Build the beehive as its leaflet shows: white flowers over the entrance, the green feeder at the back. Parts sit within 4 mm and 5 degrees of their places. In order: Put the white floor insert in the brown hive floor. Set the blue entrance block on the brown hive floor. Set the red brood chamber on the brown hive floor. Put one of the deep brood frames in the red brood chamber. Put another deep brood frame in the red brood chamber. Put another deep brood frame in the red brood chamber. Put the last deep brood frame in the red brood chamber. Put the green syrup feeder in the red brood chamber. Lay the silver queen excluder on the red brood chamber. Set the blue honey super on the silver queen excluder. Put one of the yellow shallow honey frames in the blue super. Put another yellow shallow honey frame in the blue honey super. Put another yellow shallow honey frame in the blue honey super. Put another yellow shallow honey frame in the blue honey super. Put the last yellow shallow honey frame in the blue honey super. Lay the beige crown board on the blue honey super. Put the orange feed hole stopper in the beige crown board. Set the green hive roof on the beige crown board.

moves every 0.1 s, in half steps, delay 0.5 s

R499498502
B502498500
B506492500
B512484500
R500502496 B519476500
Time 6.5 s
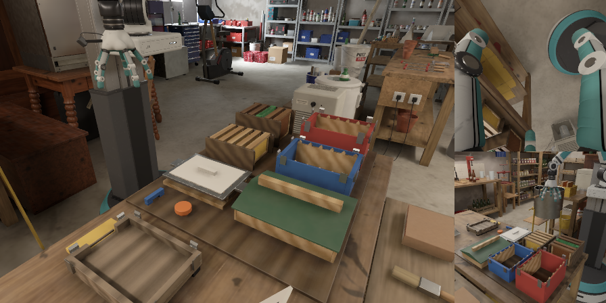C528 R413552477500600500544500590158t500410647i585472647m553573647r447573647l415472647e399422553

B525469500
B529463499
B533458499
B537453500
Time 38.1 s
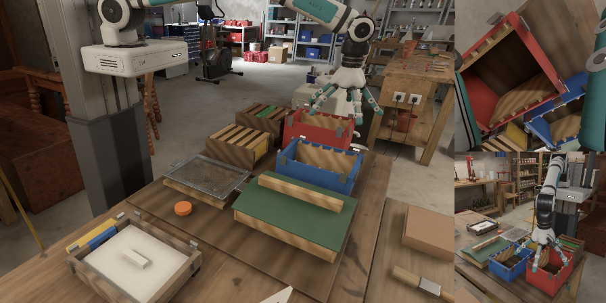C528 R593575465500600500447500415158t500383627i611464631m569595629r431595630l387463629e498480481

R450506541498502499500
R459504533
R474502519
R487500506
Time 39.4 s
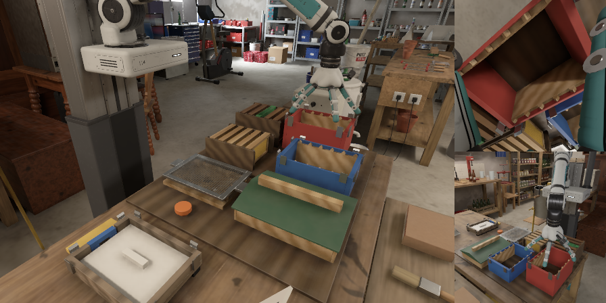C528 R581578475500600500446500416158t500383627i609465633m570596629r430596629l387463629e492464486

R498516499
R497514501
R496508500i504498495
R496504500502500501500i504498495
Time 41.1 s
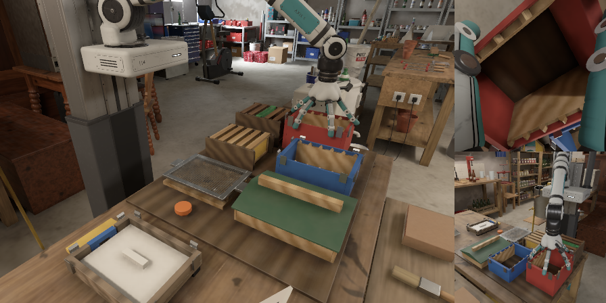C528 R581589475501600501447501416158t500405644i612464630m557578643r443578643l387463629e495471486

Rt500532508i495502505m483475508r517476508l506502505
Rt500536508i493502506m482472508r518473508l506502505
R496500500t500536507i491502507r516473507l506502505
R496492500i492502506m486473507r513474507l506502505
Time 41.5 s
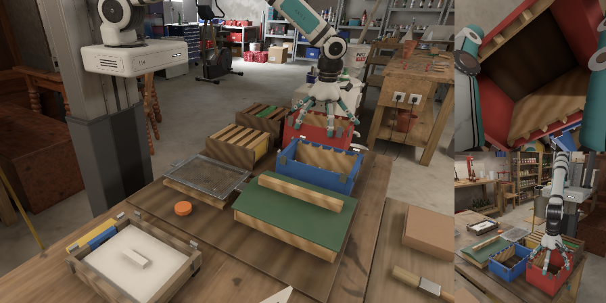C528 R581589475500600501447501416158t500406644i613463629m555577645r445577645l387463629e495471486

R496478500i494502505m487473507r512474507
R498456499
R498438499i494501505m489472507r511473507
R498426499
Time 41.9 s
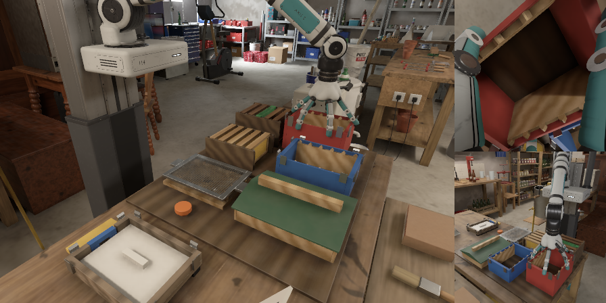C528 R581588475500600501447501415158t500407645i611464631m551575646r449575646l389464631e495471486

R496422500m490471507r510472507
R498422499
R497424498m491471506r509472506
R489422491
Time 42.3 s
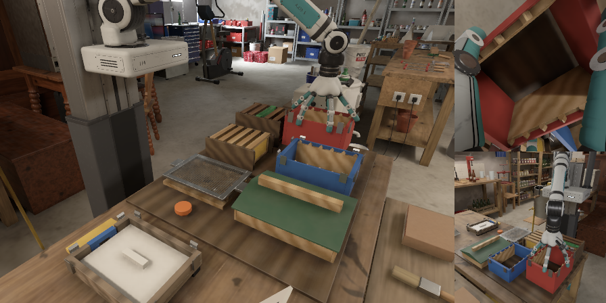C528 R581583475500600501447501415158t500408645i610465632m550575646r450575646l389464631e494468486

R476426478i493502506r507471506
R454450454m492471506
R433480431
R423498420i492502507m494471506r506472506
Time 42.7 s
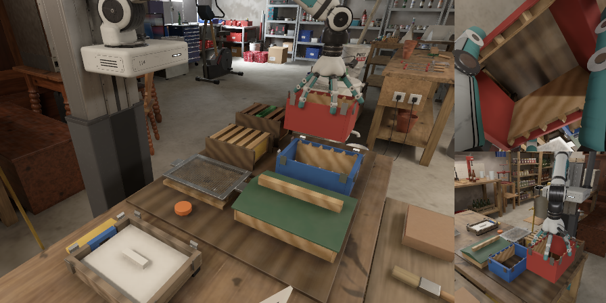C528 R581567475500600500447501415158t500408645i610465632m551575646r450574646l389464631e490460486

R423502420
R424502422
R422502421t500537508m495471506r505472506
R422502421
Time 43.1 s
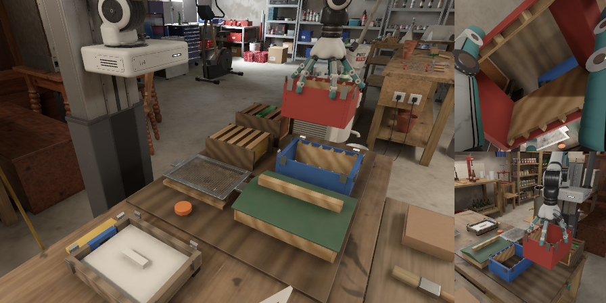C528 R572555466500600501447501415158t500407645i610464632m551574646r450573646l389464631e481447483

R422502421m496471506r504472506
R422502421
R422502421m497471506r503472506
R422504421
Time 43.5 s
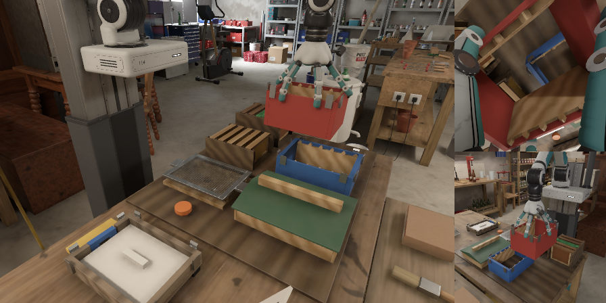C528 R556557448501600501447501415158t500407645i610464632m551574646r449573646l389464631e473440475

R425504421t500538507r502472505
R422504421
R422502421m498471505r502472505
R424502422
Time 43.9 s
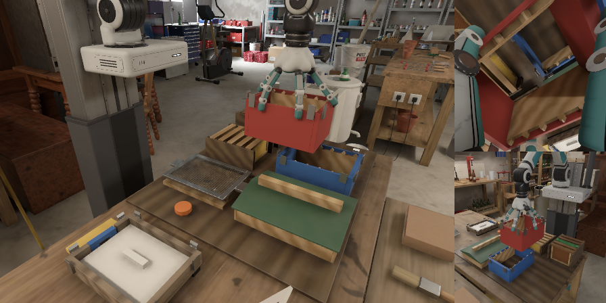C528 R542558433501600501447501415158t500406645i610464632m551574646r449573646l389464631e467437470

R424502422m499471505r501473505
R422502421
R422502421
R424504422t500539508m501472505r499473505
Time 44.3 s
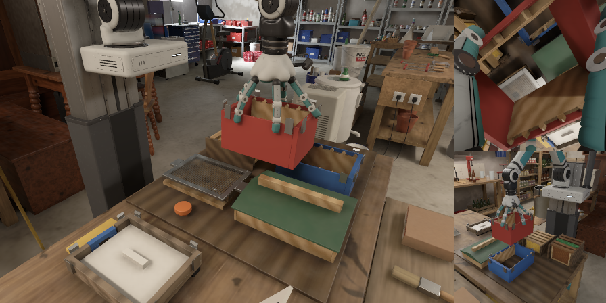C528 R525560415500600501447501415158t500407645i610464632m551574646r449573646l389464631e460435463

R424504422
R424506422
R426508423
R425512425
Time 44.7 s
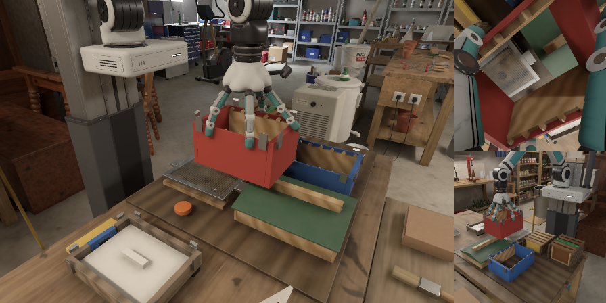C528 R509561397501600501447501415158t500407645i610464632m551573646r449573646l389464631e454435455

R425514425m502471504r498473504
R426516423
R426516423
R426514426t500540508m503472504r497473504
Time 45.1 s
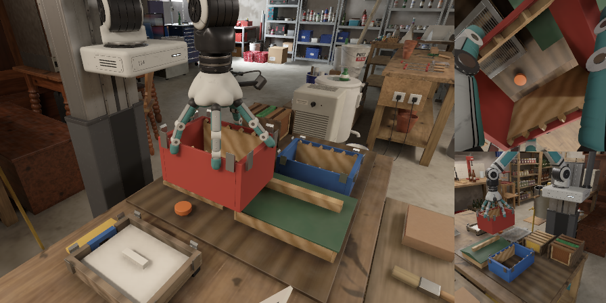C528 R493563379500600501447501415158t500407645i610464632m552574646r448573646l389464631e448437447

R426514426
R430514428
R434512436m504472504r496473504
R452508452
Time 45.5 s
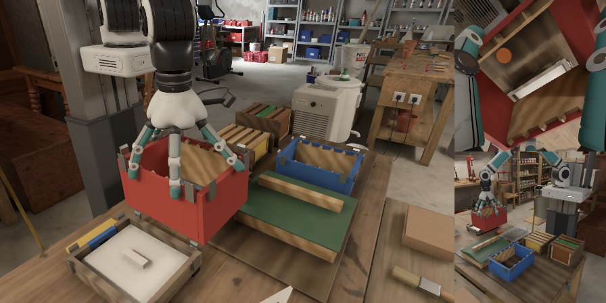C528 R476567362500600501447501415158t500406645i610464632m552573646r448573646l389464631e442443437

R469504471
R484498487t500541508m505472504r495474504
hold
hold
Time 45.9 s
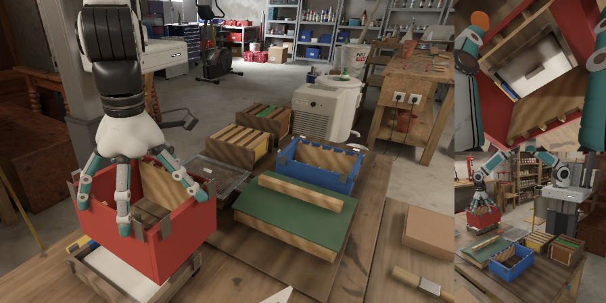C528 R461572345500600501447501415158t500406645i610464632m552573646r448573646l389464631e436452427

hold
hold
hold
hold
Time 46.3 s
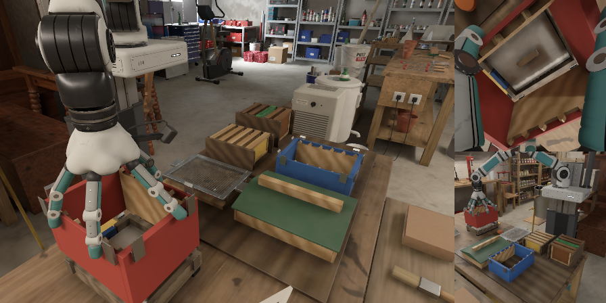C528 R455573339500600501447501415158t500407645i610464632m552574646r448574646l389464631e432457423

R501494506
hold
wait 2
R501506503
R502516504501498498500
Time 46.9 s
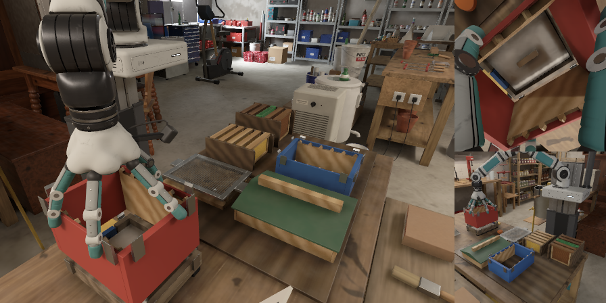C528 R455573339500600501447501415158t500407645i610464632m552574646r448574646l389464631e432457423

R502518504
R499514502
R498510503
R498508503
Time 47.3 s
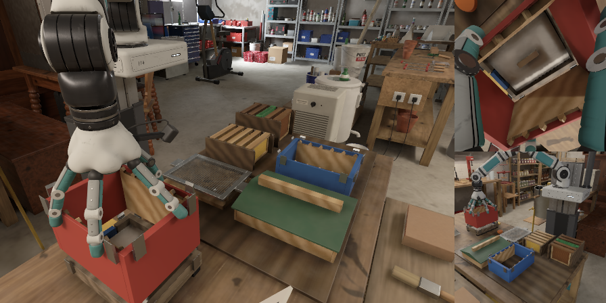C528 R455573339500600501447501415158t500407645i610464632m552574646r448574646l389464631e433456423

R500504504
hold
hold
Rt500542508m506472504
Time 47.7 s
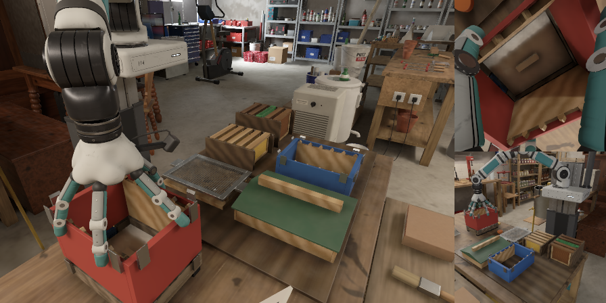C528 R456578339501600501447502415158t500407645i610464632m552574646r448574646l389464631e433459421

R499498502t500535507m504474504r497475504
Rt500524506i494502505m502482504r498483504l505502504
R498498503500500500500t500508502i498500502m507498499r493499499l502501502
Rt500489493i501500499m514514489r486514489l499500499
Rt500481487i502499497m516519485r487516488l498500498
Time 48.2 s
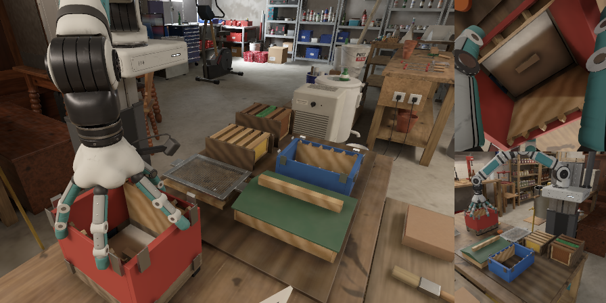C528 R456579339501600501447501415158t500407645i610464632m552574646r448574646l389464631e433460421

Rt500481487m513519485r488519485
Rt500485489
Rt500492493m503505495r496507493
hold
Rt500499498
R501492503
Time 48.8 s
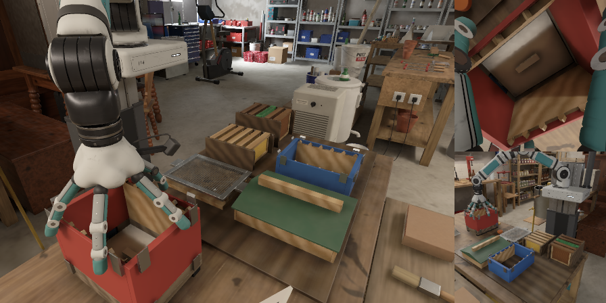C528 R456579339501600501447501415158t500394636i611464630m565588636r436586637l388464630e433460421

R501478503
R499464502
R498450503
R498446503
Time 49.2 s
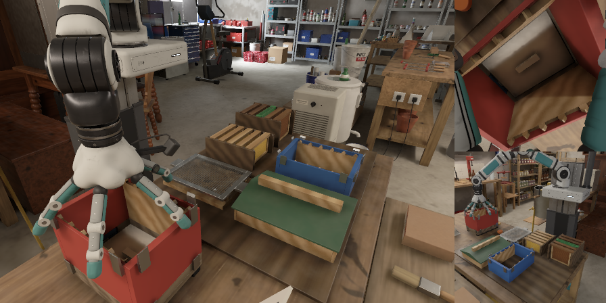C528 R456579339501600501447501415158t500383628i612463629m570595629r431595629l387464629e433460421

R499454502
R501466503
R501480503
hold
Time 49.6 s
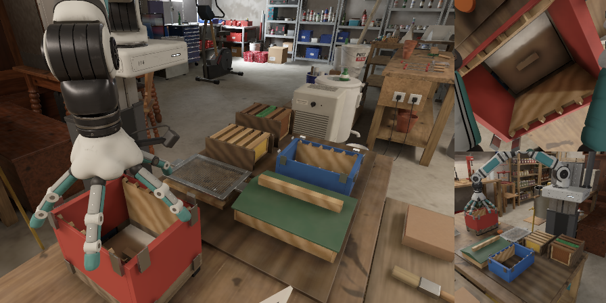C528 R456574339501600501447501415158t500383627i612463629m570595629r431595629l387464629e433458422

hold
hold
R499498502t500502502m498499502r501499501
Rt500509508m494492507r505493507
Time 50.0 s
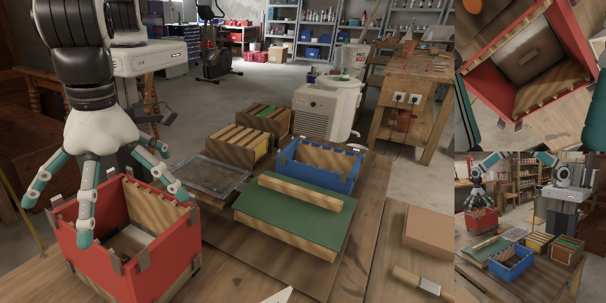C528 R456566339501600501447501415158t500383627i612463629m570595629r431595629l387464629e432453425

Rt500517513m489485513r510486512
Rt500521515i499500501m486480515r512484513
Rt500518512i499500502m489485511r511485511
Rt500512507m492489507r508489507
Ri501500500m496495503
Rt500502501
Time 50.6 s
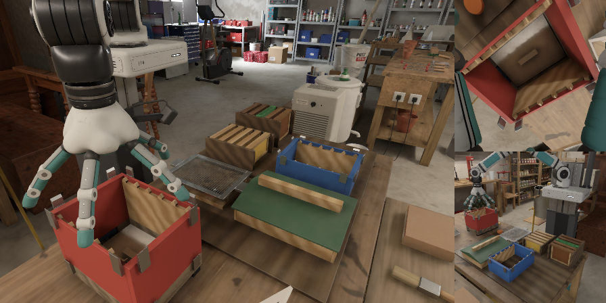C528 R456566339501600501447501415158t500391634i613463629m565589635r435590635l387464629e432453425

Rt500501500m499498500r502497501
R504498517498496499500t500504500m497496500r503495501
R510496533498492499500t500507500m495494500r505493500
R519494552498488499500t500510500m494492500r506492500
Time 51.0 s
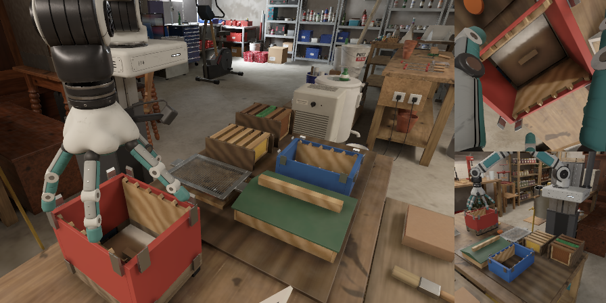C528 R456566339501600501447501415158t500410646i612463629m554574646r446575645l387464629e432453425

R526496567499484502500t500511500m494491500r506491500
R528496575499480502500t500509500m494491500r506491500
R529496576498480499500t500507500m494491500r507491500
R529494576498482499500t500505500m493491500r507491500
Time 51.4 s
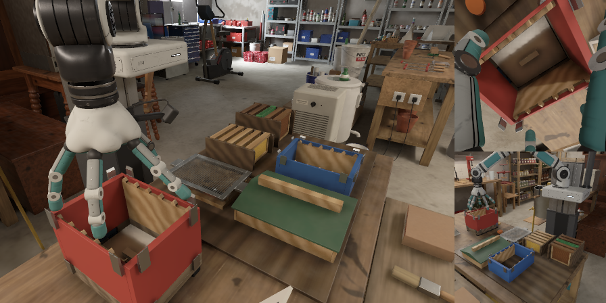C528 R457566341501600501449501414158t500413646i613463629m551570646r449570647l387464629e432452426

R529494576500480500500t500505500m493491500r507491500
R529496576500480500500t500506500m493490500r507490500
R528498575498482499500t500508500m493490500r507490500
R524496563498484499500t500509500m493490500r507490500
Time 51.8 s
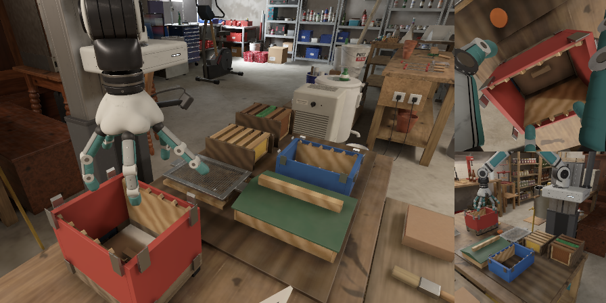C528 R462565356501600499461500408132t500425647i613463629m544560646r456560647l387464629e434444433

R516496549501486498500t500509500m493490500r507490500
R512498536501490498500t500508500m493490500r507490500
R511500531500494500500t500508500m493490500r507490500
R509498527500494500500t500509500m493490500r507490500
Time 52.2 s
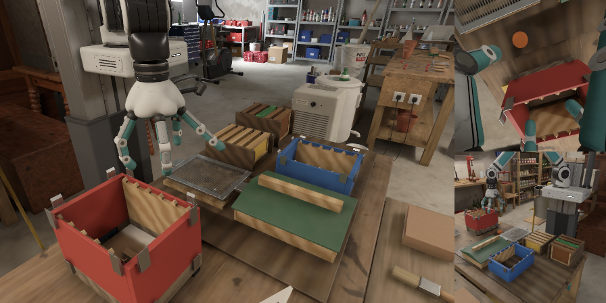C528 R469565372501600498475499403110t500432647i613463629m536549646r465549647l387464629e436436442

R508498524500494500500t500510500m493490500r507490500
R511502535500492500500t500511500m493491500r507490500
R519504552500486500500t500511500m493490500r507490500
R526506567498482499500t500511500m493490500r507490500
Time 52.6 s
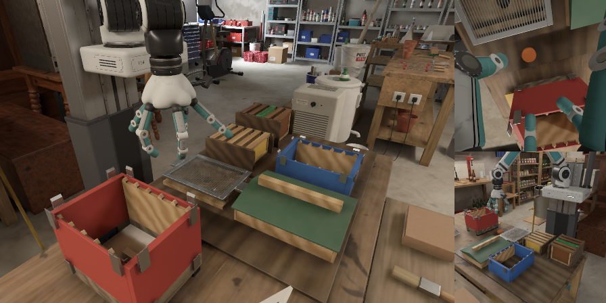C528 R473565383502600498484498401081t500444647i613463629m527536647r474536647l387464629e437431449

R527506572498482499500t500511500m496494500r503496500
R528506575498482499500t500511500m497496500r504495500
R528506575500480500500t500512500m498497500
R529506573500480500500t500512500m498498500
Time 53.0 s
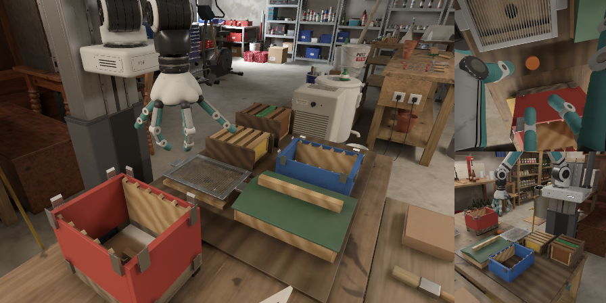C528 R475565389502600498490498401058t500455647i613463629m520527647r481526647l387464629e438430452

R526508574498482499500t500504498i499500500m496495498r503496498l500500501
R526508574499482497500t500501500i500500499m499499500r500500499
R526506574501480498500t500502500
R526506574500480500500t500506498i501500499m498497498r502497498l502500502
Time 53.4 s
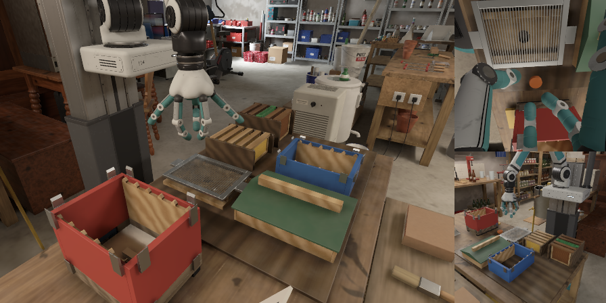C528 R481567405502600496504496400037t500468647i613463629m514519647r486519647l387464629e440427459

R529506573498480499500t500512495i499500500m494492495r506492496l504501504
R529506573498480499500t500501500i504499496m501501500r500501501l500499500
R526508574500482500500t500500501i504499496m500501500r499501500l500500499
R526508574501482498500t500495503m504506503r496505503l498499498
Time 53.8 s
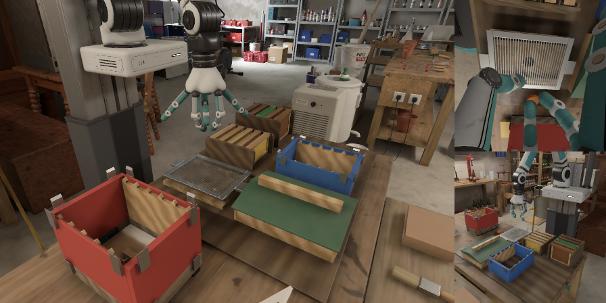C528 R488569421503600496519495402027t500475646i610464632m512516646r488516646l387464629e442424466

R527506572501480498500i505498495m502503502
R527506572498480499500t500498501l496499497
R526506574498480499500l498500498
R526506574501480498500i502499498l499500499
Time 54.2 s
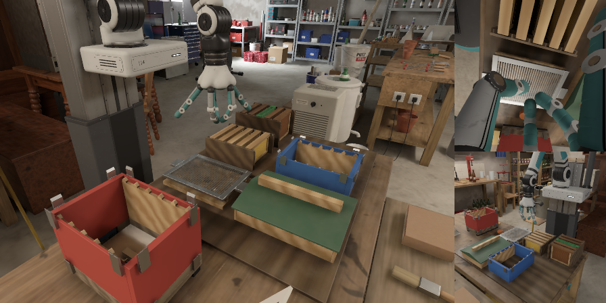C528 R494570438504600495533494406017t500482644i607465634m510513644r490514645l389464631e445423473

R527506572501482498500
R527508572500482500500
R527508572500480500500
R527506572501480498500
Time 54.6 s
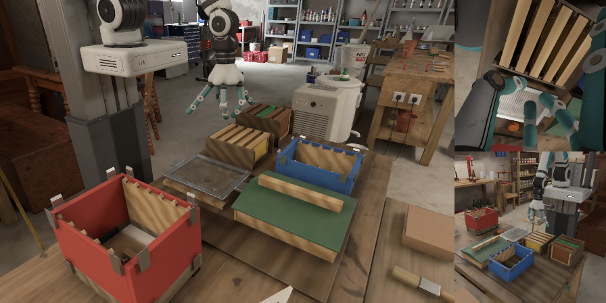C528 R501572454505600494547493412026t500479646i609465633m512517647r487517647l388463630e448423479

R527506572499482497500
R526506571498480499500
R527506572500480500500i505499495
R527506572501482498500
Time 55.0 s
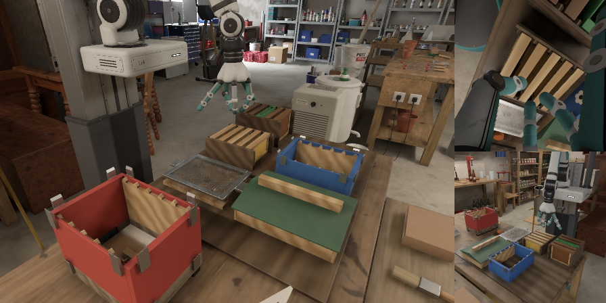C528 R507574471505600494559492420026t500479646i608465634m512517647r487517647l387463629e452424485

R526508571501482498500
R526508571500480500500i502499498
R528506571500480500500
R523504560501484498500
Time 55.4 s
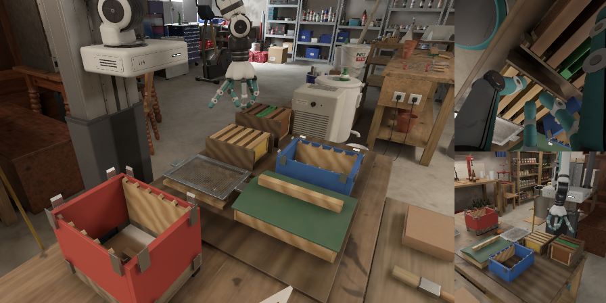C528 R513576487507600494571491430026t500479646i608465634m512517647r487517647l387463629e457425493

R514502545501488498500i505499495
R507500526500492500500
hold
R498498499501500498500
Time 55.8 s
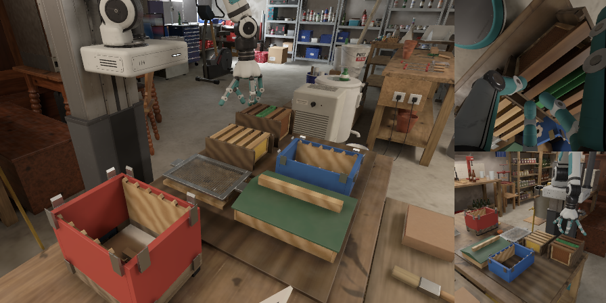C528 R520578503507600494580491441026t500479646i608465633m512517647r487517647l387463629e461428500

hold
hold
R497508498
R496520495
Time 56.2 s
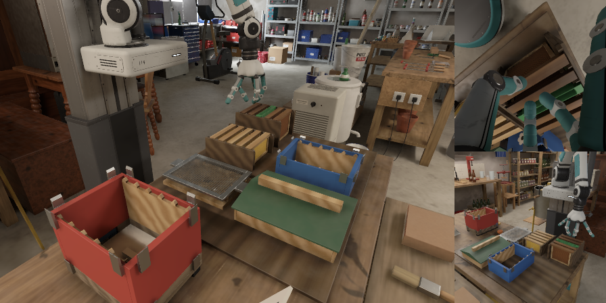C528 R523579512508600494585490448026t500479646i608465633m512517647r487517647l387463629e464430505

R496524495
R497520498
R497516498
R497514498
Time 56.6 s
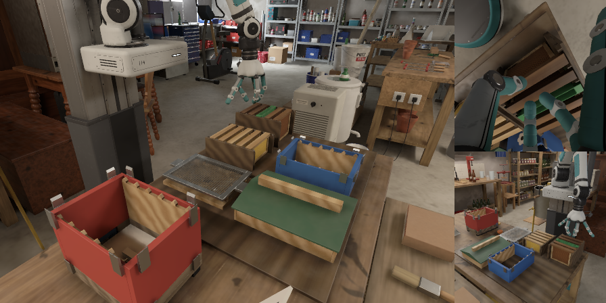C528 R523579512509599495584490447026t500479646i608465633m512517647r487517647l387463629e464430505

R498514499
R497514501
R498512499
Rm501503501r500503501
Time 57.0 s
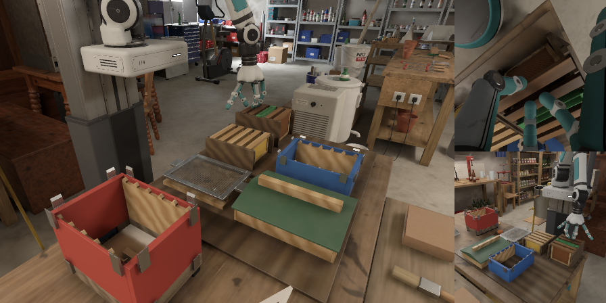C528 R523585511509600495584490447026t500479646i608465633m512517647r487517647l387463629e468433505

R498504499500502500500t500502500m501502501r500503501
Rt500504500
Rt500505500r500502501
Rt500505500
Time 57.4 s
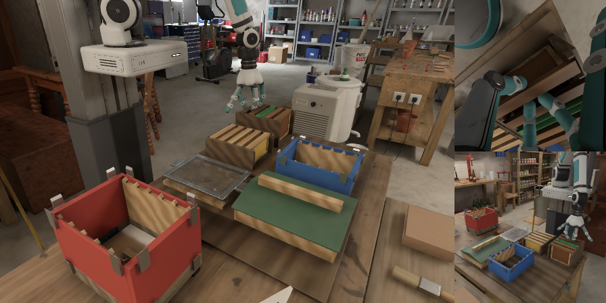C528 R523587511509599495584490447024t500479646i608465633m512515646r488515646l387463629e469435506

Rt500502499i504498496m499500500r501500500l501500501
R499504497t500505496i502499498m497496498r504497498l504501504
Rt500509494i498500501m495493496r506494496l506502505
Ri495501504l506502505
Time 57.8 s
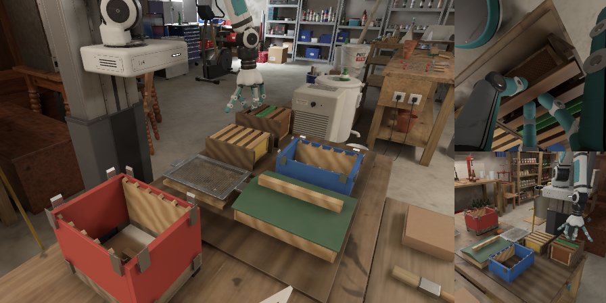C528 R523587511509599494584489447022t500481647i608465633m512515646r488515646l387463629e469435506

Rt500510495i495502504l506502505
Ri497501503m496495497r504495497l506502505
Ri498501501l506502505
Ri499500501l506502504
Ri498501501l505502504
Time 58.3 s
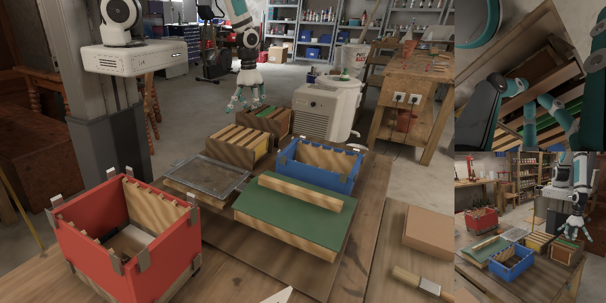C528 R523587511509599494584489447020t500482646i608465634m511514645r489514645l390464632e470435506

R498498499i496501503
R498490499i497501502l504501502
R498474499i497501502l501500500
R497454498i501500499r502494497l499499499
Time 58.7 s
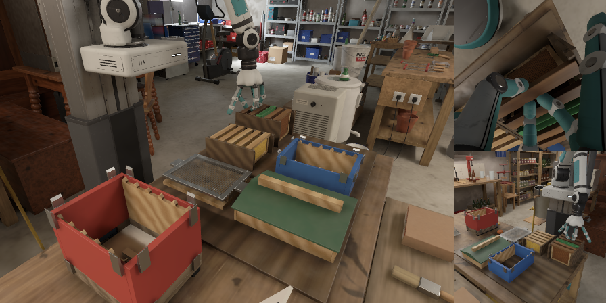C528 R523587511509599494584489447019t500482646i600467640m510514645r489514645l398467638e470435506

R497442498
R497434498m498493497
R496430500
R497428501
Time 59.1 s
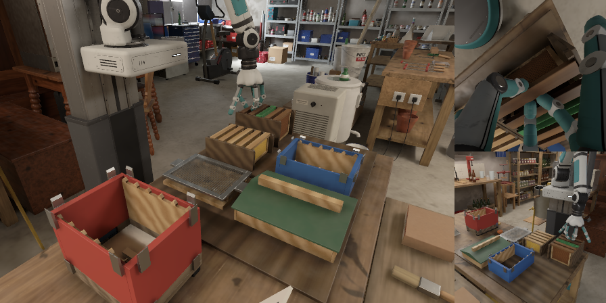C528 R523586511509599494584490447019t500483646i598468641m510515645r490515645l403469642e468433506

R498426496
R496420488
R488422471
R477442440
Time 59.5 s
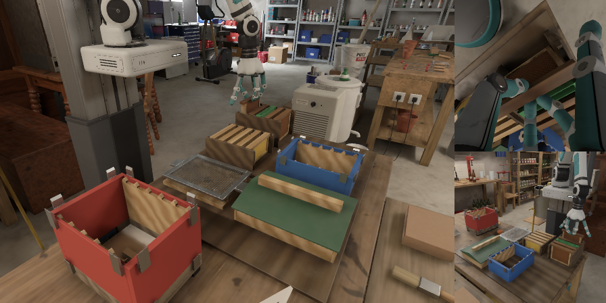C528 R523575511509599495584489447019t500483646i595469644m509515645r490514645l404468642e461428504

R468464413501500503500m499493497r501493497
R462484400
R462494397501500503500
R465498396
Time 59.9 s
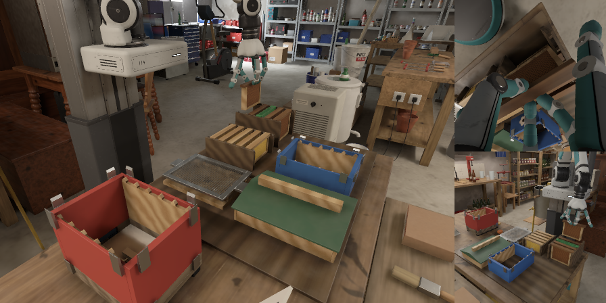C528 R523559510509599495584489447019t500483646i595469643m510514645r490514645l403468642e448421502

R463498398
R462498397501500503500
R462498397
R463498395
